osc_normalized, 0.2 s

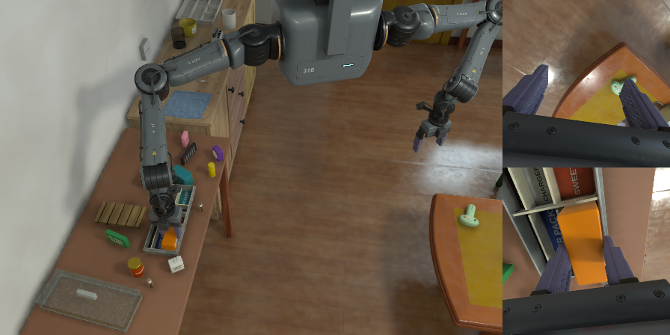R 380 -599 729, 0 0 -100, 31 95 0, 42. L 187 399 746, 0 0 -100, -14 99 0, 94. Base. Camera 1256 -470 1974, -66 11 -74, 19 98 -2

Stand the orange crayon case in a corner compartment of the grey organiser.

[-0.001, 0.001, -0.003, 0.000, 0.000, 0.000, -0.18, 0.000, 0.000, 0.000, 0.000, 0.000, 0.000, -1.00, 0.000, 0.000, 0.000]
